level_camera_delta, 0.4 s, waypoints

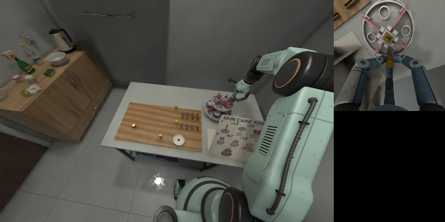R 458 574 487, -1 100 -1, 91 1 40, 16, tips 0 -15 146, 14 8 147, -14 8 146. Base. Camera 1559, 0 83 56, 100 0 0

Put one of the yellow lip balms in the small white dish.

R502510504501500499485t500504498i494496497m504498499
